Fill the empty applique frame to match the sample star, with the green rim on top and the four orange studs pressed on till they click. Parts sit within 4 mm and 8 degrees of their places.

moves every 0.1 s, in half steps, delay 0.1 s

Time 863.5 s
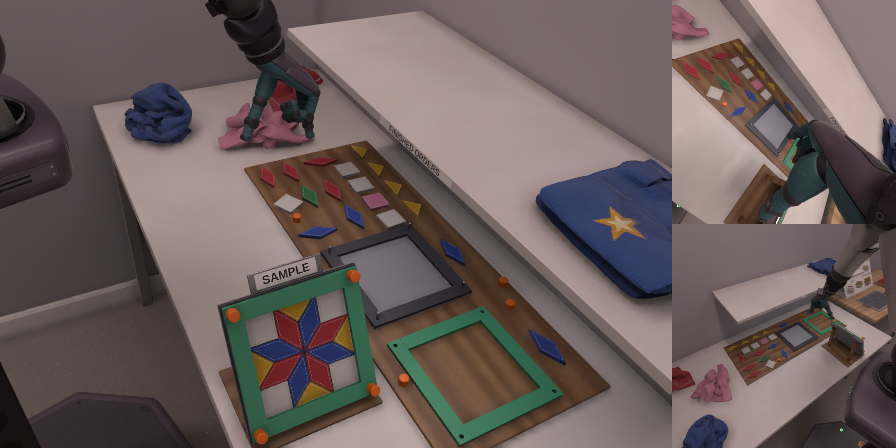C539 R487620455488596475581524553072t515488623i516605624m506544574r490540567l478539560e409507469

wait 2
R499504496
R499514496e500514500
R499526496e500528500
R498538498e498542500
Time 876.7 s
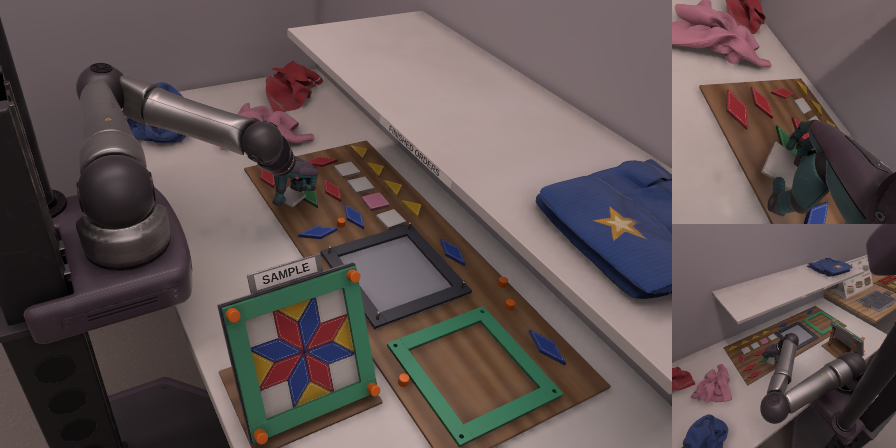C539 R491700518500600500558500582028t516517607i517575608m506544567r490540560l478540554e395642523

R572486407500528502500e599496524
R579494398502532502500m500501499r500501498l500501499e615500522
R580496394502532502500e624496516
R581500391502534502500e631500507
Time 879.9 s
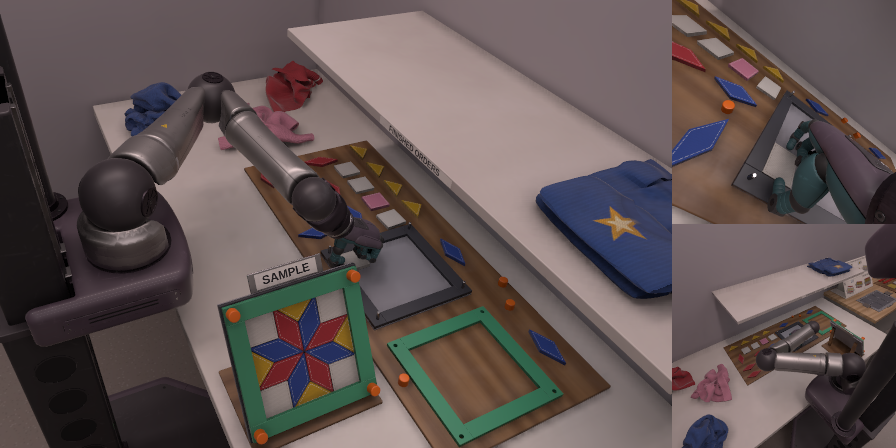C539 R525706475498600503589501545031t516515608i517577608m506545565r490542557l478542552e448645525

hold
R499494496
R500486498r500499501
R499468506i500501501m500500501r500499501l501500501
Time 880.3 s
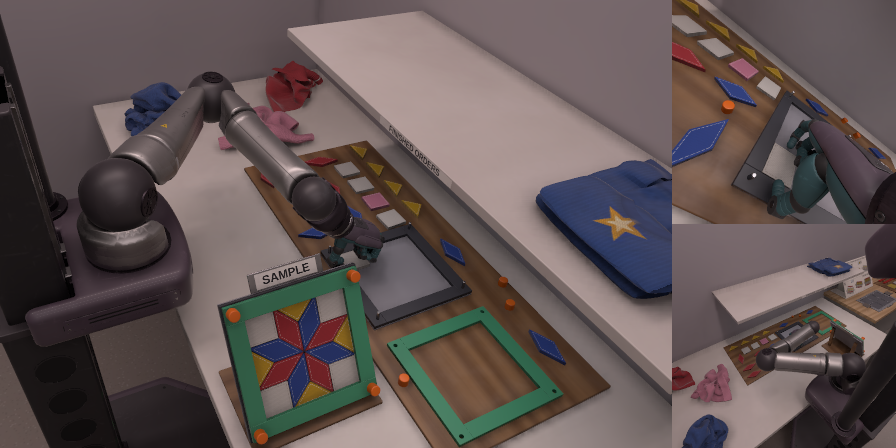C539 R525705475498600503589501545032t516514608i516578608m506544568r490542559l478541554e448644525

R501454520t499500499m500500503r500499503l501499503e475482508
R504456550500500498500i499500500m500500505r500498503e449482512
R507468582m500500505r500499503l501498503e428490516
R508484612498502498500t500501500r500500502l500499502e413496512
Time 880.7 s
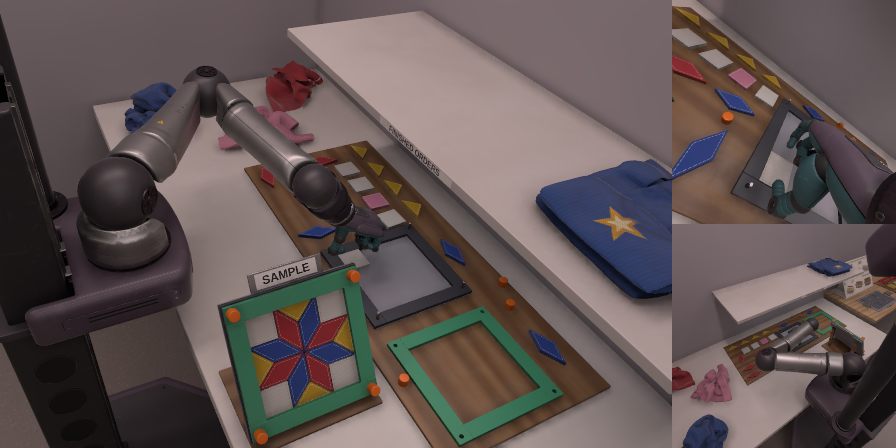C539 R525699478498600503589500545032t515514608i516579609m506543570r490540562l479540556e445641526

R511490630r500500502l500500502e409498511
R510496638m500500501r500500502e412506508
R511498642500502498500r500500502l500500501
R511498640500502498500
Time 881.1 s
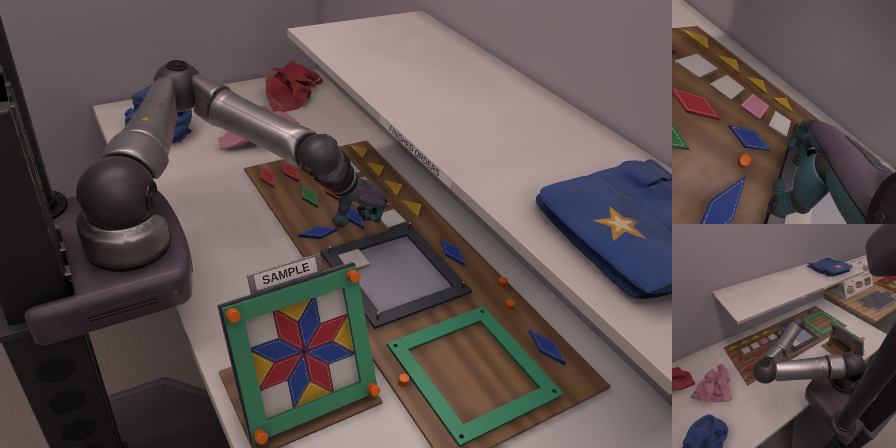C539 R527697499498600502590501544031t515515608i516578608m506544574r490539565l478539559e430641528

R511500640500502498500r500501501
R513504640500502498500e464516500
R512508636500502498500e476522500
R509520616500502498500e486528500
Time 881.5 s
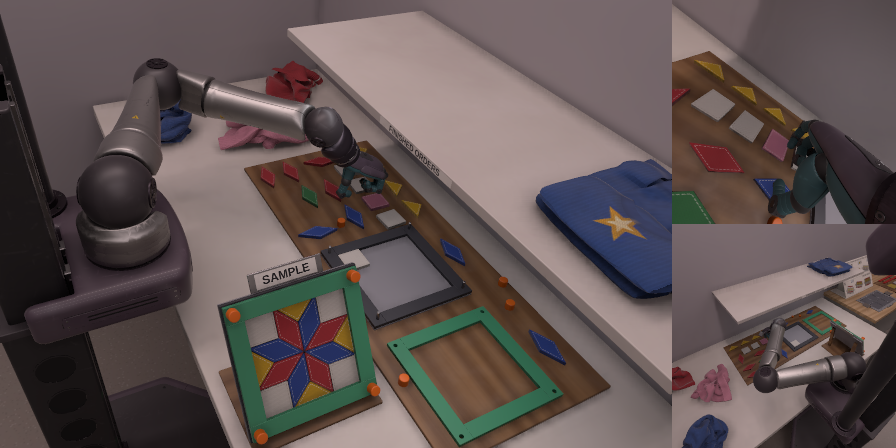C539 R529698527499600501590500543031t515515608i516578608m506543574r490540566l478539559e420643528

R507528592500502498500e492528499
R503526556e496522503
R503518528
hold
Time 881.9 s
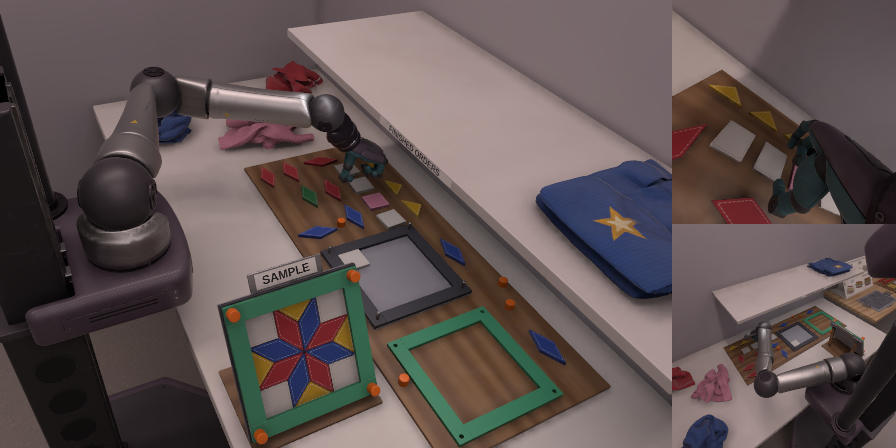C539 R531702541500600500591500542031t515515608i516578608m506543574r490540566l478539559e419646528

R500502500
hold
hold
R500502498
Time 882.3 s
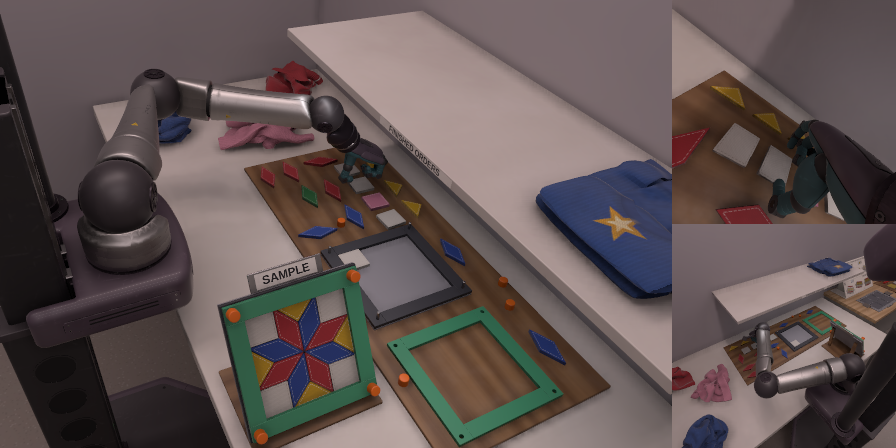C539 R531703542500600500591500542031t515515608i516578608m506543574r490540566l478539559e419646528

R500506498
R500514498
R500520498
R500520498
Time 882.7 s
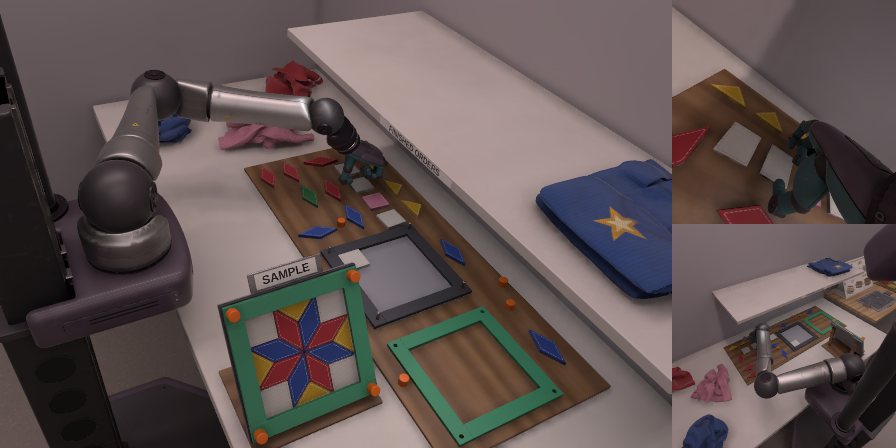C539 R531705542500600500591500542031t515515608i516578608m506543574r490540566l478539559e419647528

R500516498
hold
hold
hold
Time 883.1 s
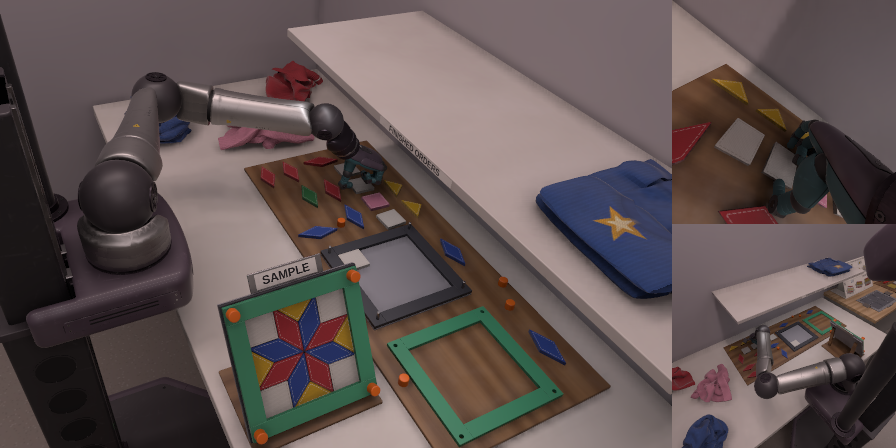C539 R531708542500600500591500542031t515515608i516578608m506543574r490540566l478539559e419648528

Rt501503499i501495500
Rt501504499
hold
Rt500500499i500497499
Rt500503499i500495498m500500498r500500498l501500499
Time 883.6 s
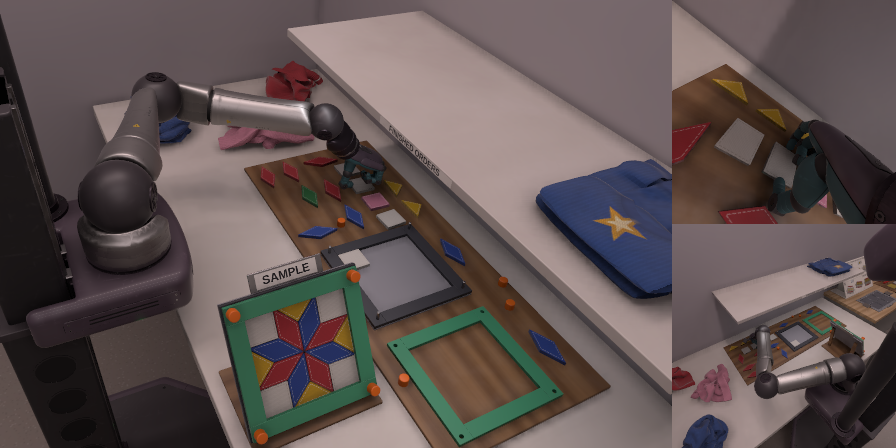C539 R531707542500600500591500542028t516517607i516575608m506543574r490540566l478539559e419648528

Rt500504499i501494498m500500497r500500497l501500497
Rm500500497
R500492498m500500497r500500497l501500497
R499484496m500500497r500500497l500500498
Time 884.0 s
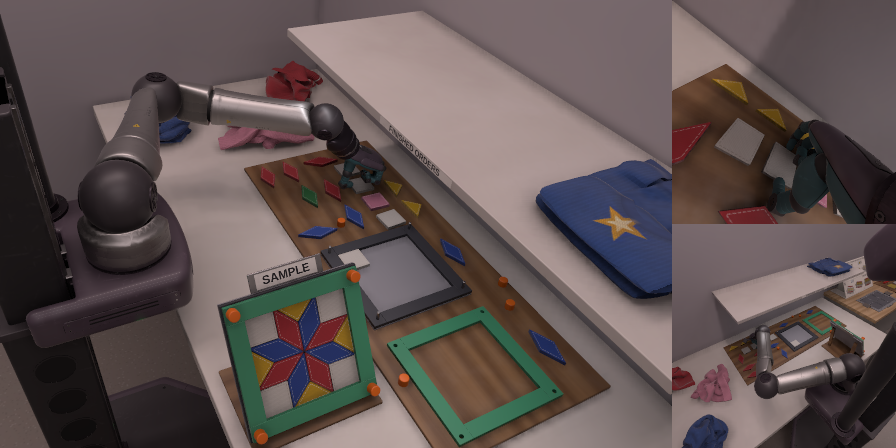C539 R531707542500600500591500542028t516517607i517575608m506544571r490540563l479539556e419648528

R501464492m500500497l500500498e498488500
R505450481m500500497r500500497l500501498
R517448457500498500500
R529456428m500500497r499501498l500501498e535470500
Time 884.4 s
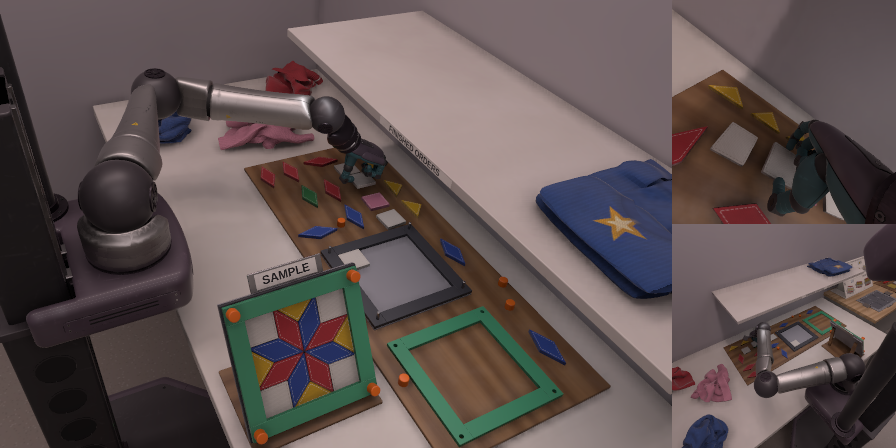C539 R531702541500600500591500542028t516517607i517575608m506544567r491540560l479540554e419646528

R540472400e557480501
R548486383502498502500e569490499
R552494372m500501499r500501499l500501499e586488494
R554500370e592494491
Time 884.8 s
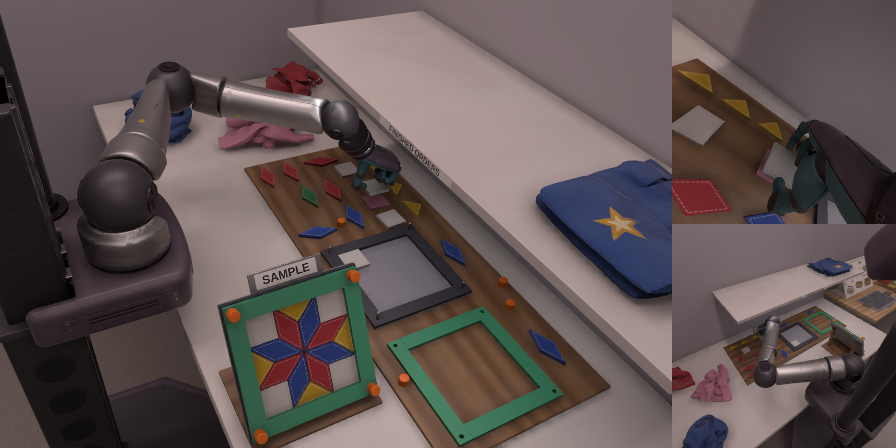C539 R540697522500600501590500543028t516517607i517575608m506544565r490541558l479540552e431642528

R554498370502498502500e597492486
R554498370e604492479
R554502370502498502500e607492472
R554498370e612496463
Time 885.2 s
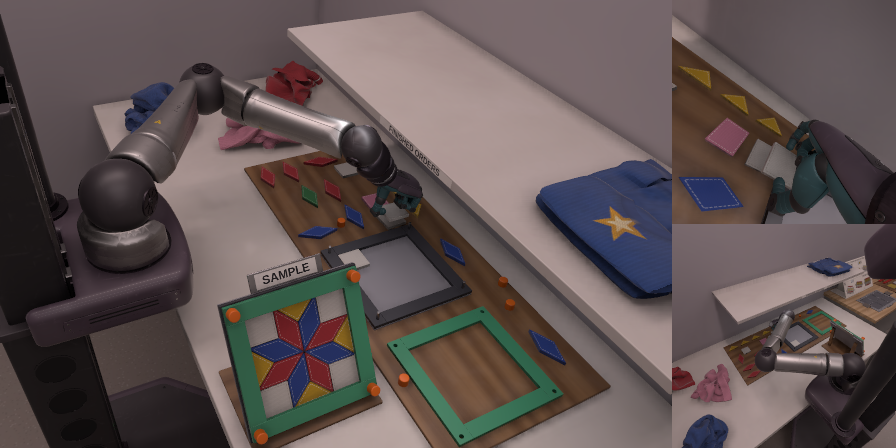C539 R549697500499600502590500544028t516517607i517575608m506545564r490542558l478541552e449640525

R554498370e614498455
R552498370502498500500e611498449
R552504372e610500441
R551510376504500499500e607502434
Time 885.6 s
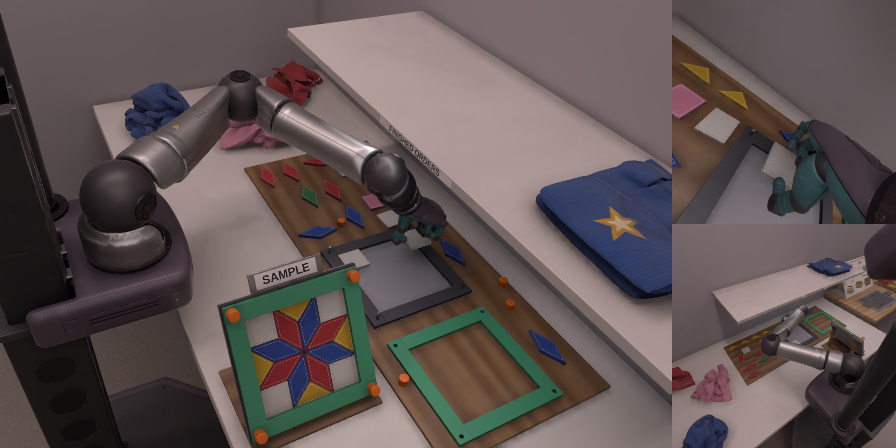C539 R557697481498600503589500545028t516517607i517575608m506545564r490542558l478541552e463640519

R543520394502500500500e589510439
R533528418e572516446
R520526448e545518464
R508518474500500500500
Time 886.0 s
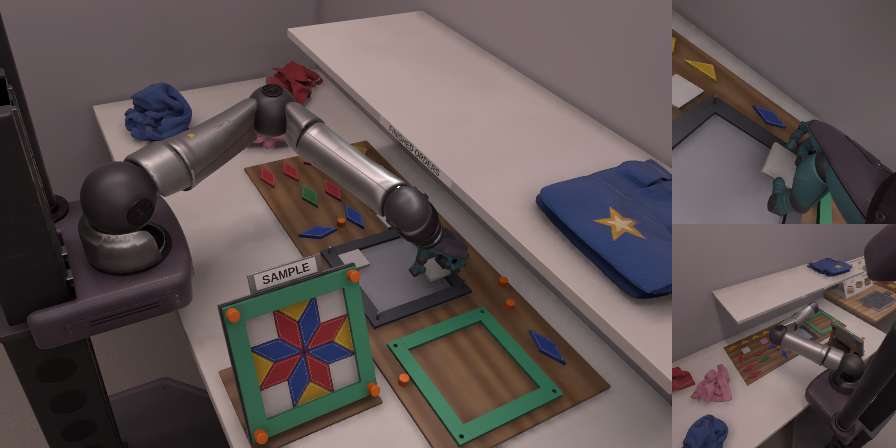C539 R564701464498600504589500545028t516517607i517575608m506545564r490542558l478541552e480641509

R500510490
hold
hold
R500500498
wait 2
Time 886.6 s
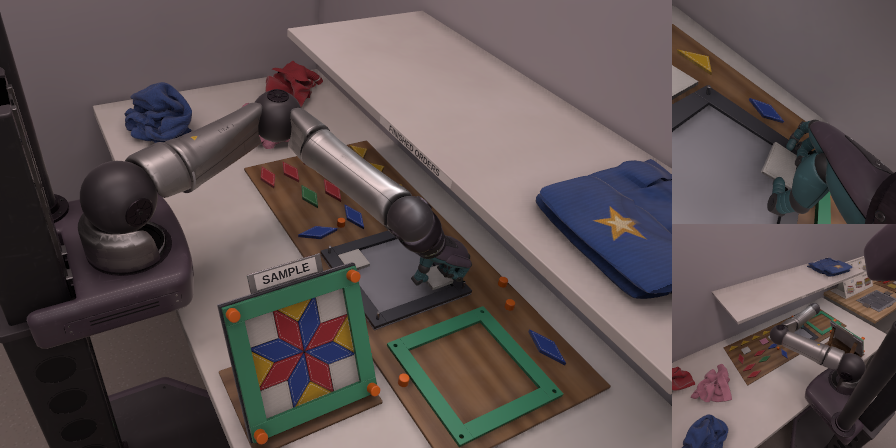C539 R565703462498600504589500545028t516517607i517575608m506545564r490542558l478541552e482642506

hold
hold
R498498500
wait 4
R498500498502500502500
R498502498
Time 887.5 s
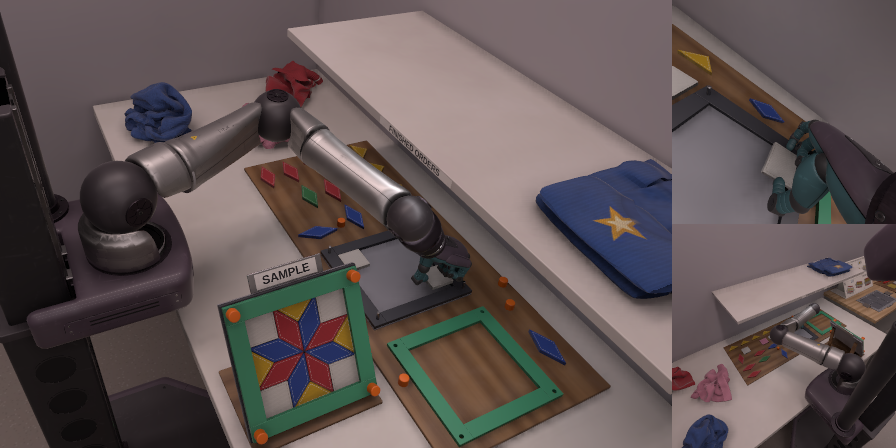C539 R565703462498600504589500545028t516517607i517575608m506545564r490542558l478541552e482642507

R498504498
R498508498
R500510498
R502510498
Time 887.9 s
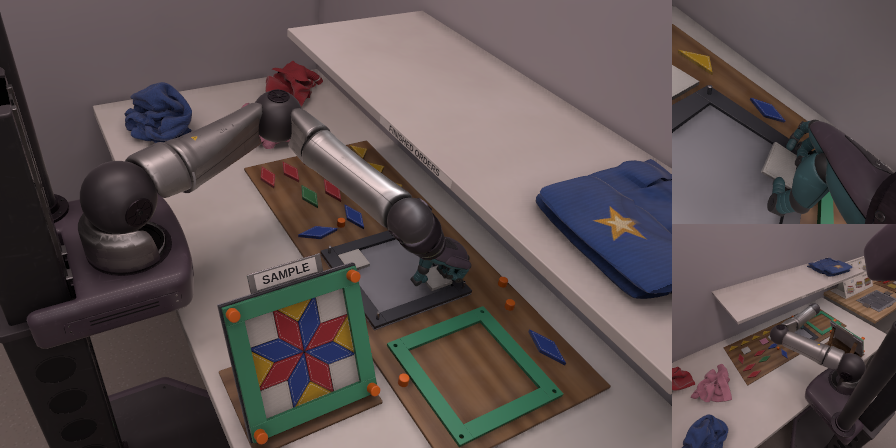C539 R565704462497600505589500545028t516517607i517575608m506545564r490542558l478541552e482643506

R504506497500498500500
R502504498
R502502498t499503499i500496499
Rt500501500i500499500
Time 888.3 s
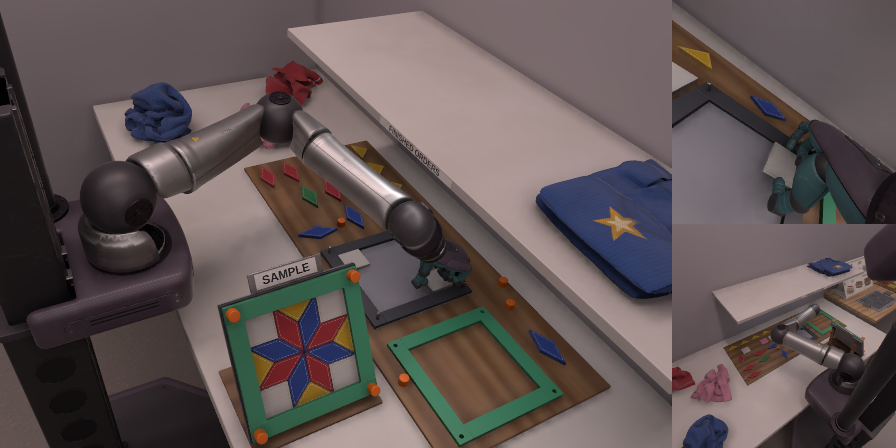C539 R565706462497600504589500546028t516517607i517575608m506545564r490542558l478541552e483643506

Rt500499500i500501500
Rt500496502i500503500
hold
Rt500498500i500503500m500499504r500500502l500499502
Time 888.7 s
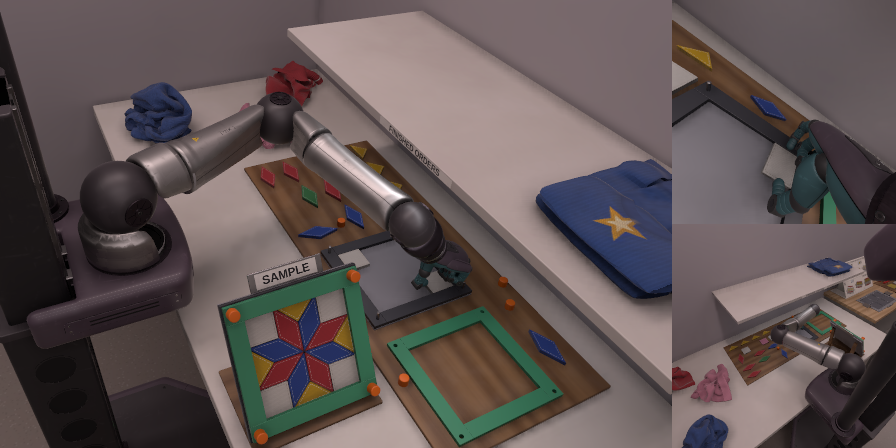C539 R565706462497600504589500546031t516515608i516577608m506545564r490542558l478541552e483643506

Rt500501499m500500506l500499503
R498494498i499501500m500499507r500499506l500499503
R498486500t500505498i500495499m500500507r500499507l501499506
R499470504t500505498
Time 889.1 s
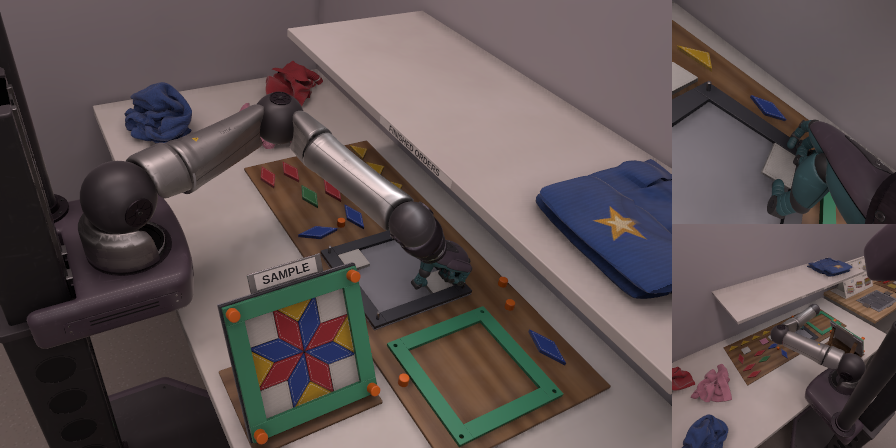C539 R565705462497600504589500546032t516515608i516579608m506544571r490541562l478540555e483643506

R496458515t500504499m500500502e487484510
R492456538i500499500e470486525
R486466565498502500500t500504500i500498500m500500498r500500498l500500499e452488538
R483478594t500500499i500499500m500500499r500499500l500499500e435496549
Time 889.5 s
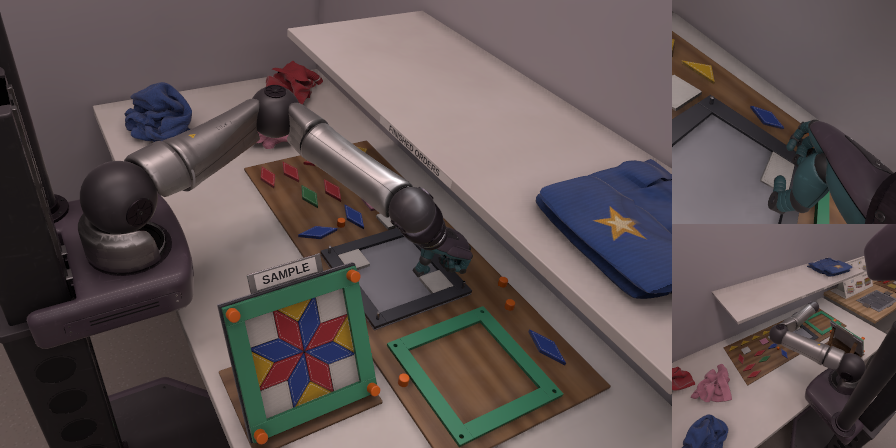C539 R565699466497600504589500546024t516519607i516574607m506544574r490541566l479539559e481641507

R480490613498502498500t500502499i500497499m500500498r500500498l500500499e424502553
R478496623t500499500i500501500m500500501r500500501l500500501e417502552
R476498628498502498500e415508548
R477498629e418508542
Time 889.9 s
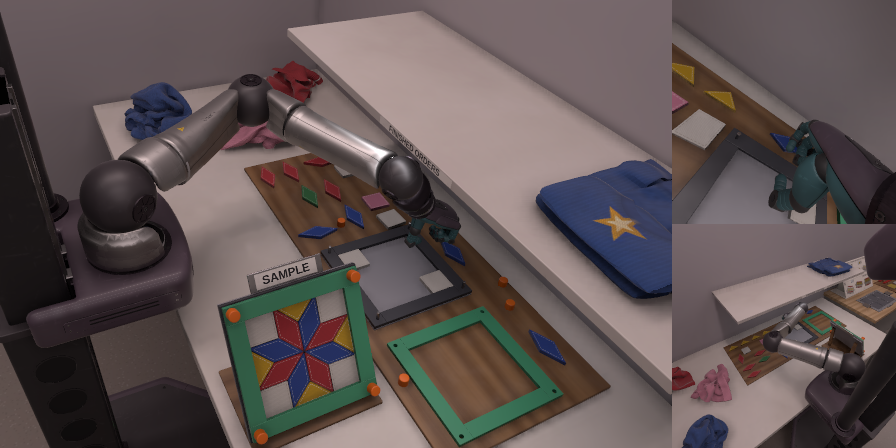C539 R562697485498600503589500545022t516521606i517572607m506544573r490540565l479539559e469640516

R477498629498504498500e417512538
R476498628e424510531
R476498628e427508526
R476500628500502498500e435512521
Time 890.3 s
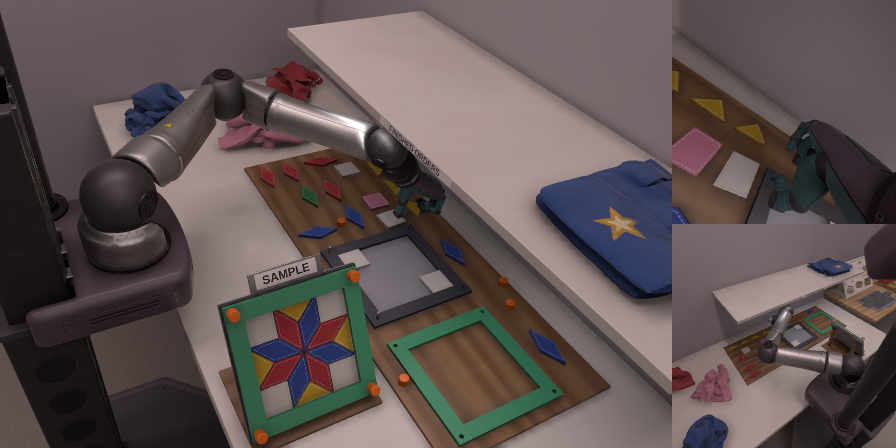C539 R557697510499600502590500543023t516520606i517574607m506544574r490540566l479539560e452642524

R478500627
R478504625498502498500e450518514
R479510619e457520511
R482522600500502498500e471522507
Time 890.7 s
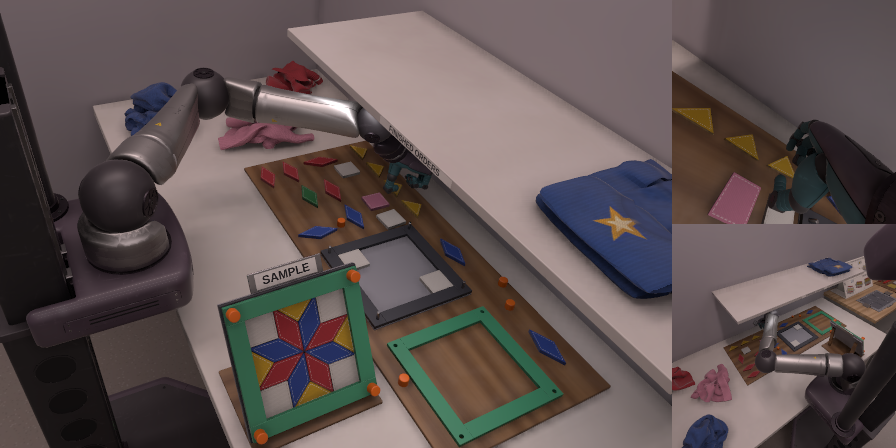C539 R554698529499600501591500542024t516520606i517574607m506544574r490540566l479539560e445643526

R486530575e476526504
R491524544
R495516521
R497508507500500500500
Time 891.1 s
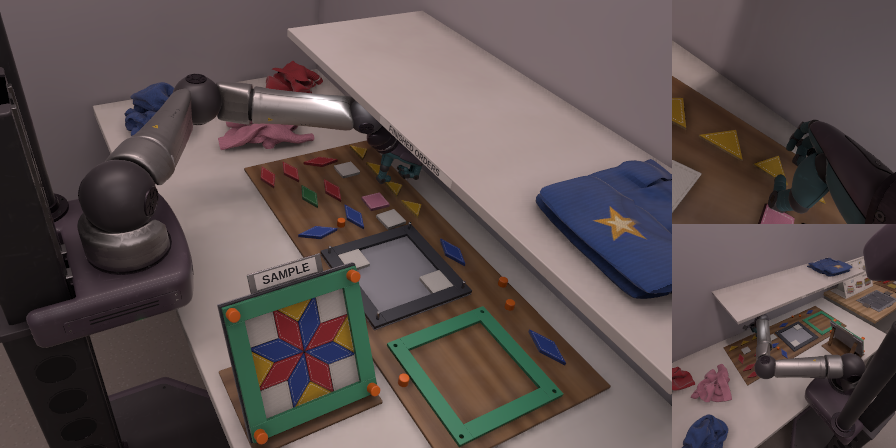C539 R552702542500600501591500542024t516520606i517574607m506544574r490540566l479539560e440648527

hold
hold
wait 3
R501498496
hold
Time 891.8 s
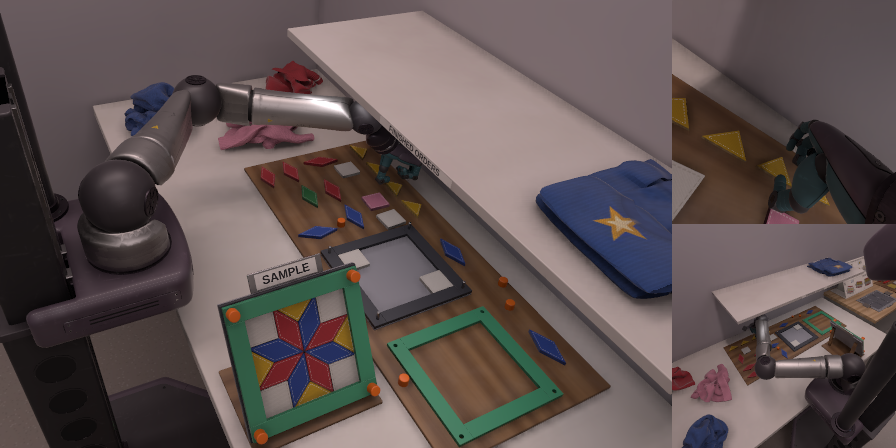C539 R552703543500600500591500542024t516520606i517574607m506544574r490540566l479539560e440648527

hold
R499496496
hold
hold
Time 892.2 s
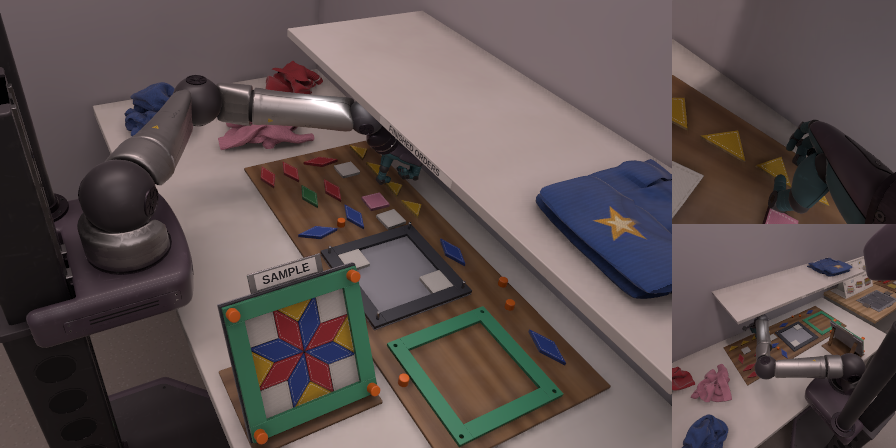C539 R552703542500600500591500542024t516520606i517574607m506544574r490540566l479539560e440648527

hold
R500502498
R500506498
R500516498500502500500
R500522498
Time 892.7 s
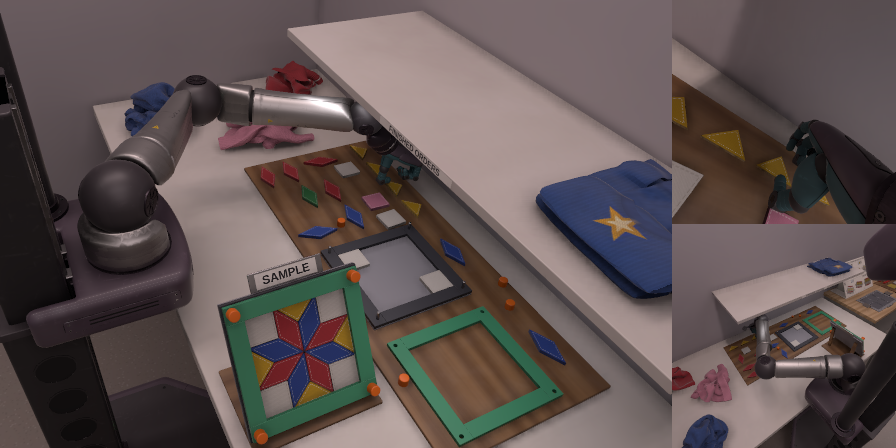C539 R552704542500600500591500541024t516520606i517574607m506544574r490540566l479539560e440648527

R500522498
R498516498
hold
hold
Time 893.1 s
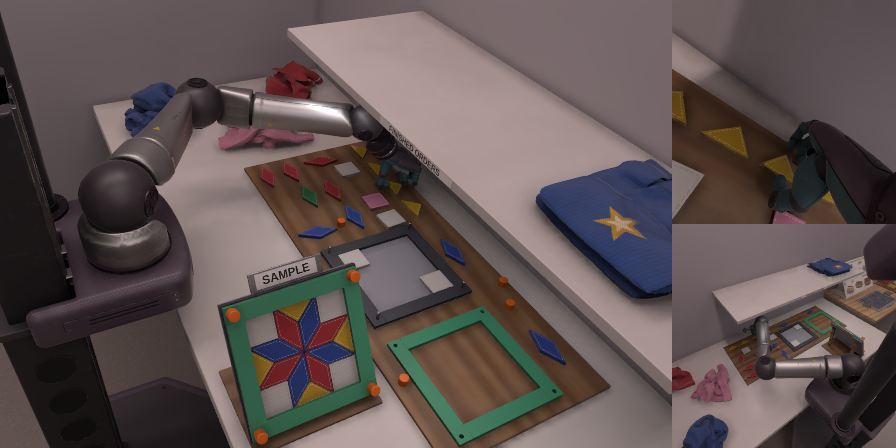C539 R552707543500600500591500541024t516520606i517574607m506544574r490540566l479539560e440649527

hold
Rt501505500i501496500
hold
Ri500496500
Rt500502500i500496500
